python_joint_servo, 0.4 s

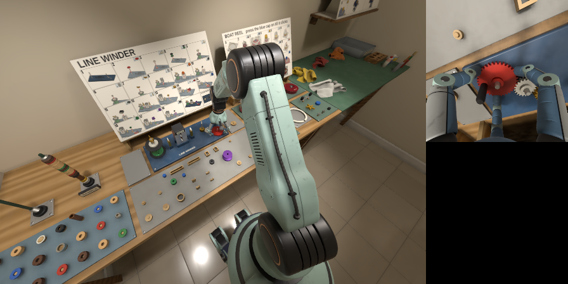R joints 16 39 90 4 42 -57, 506 -157 15, 0 0 -100, 79 61 0, 65, tips 0 -40 146, 36 20 146, -35 20 146. Torso joints 246. Base. Camera 37 171 669, 50 -32 -80, -53 -85 0
arm.servo_j([0.287, 0.676, 1.579, 0.069, 0.735, -0.995])
arm.gripper.move(0.065)
arm.move_thumb(0.000, -0.040, 0.146)
arm.move_index(0.036, 0.020, 0.146)
arm.move_middle(-0.035, 0.020, 0.146)
torso.move(0.246)
base.move(0.000, 0.000, 0.000)

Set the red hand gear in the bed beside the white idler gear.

arm.gripper.move(0.070)
arm.move_thumb(0.000, -0.043, 0.146)
arm.move_index(0.039, 0.022, 0.146)
arm.move_middle(-0.038, 0.022, 0.146)
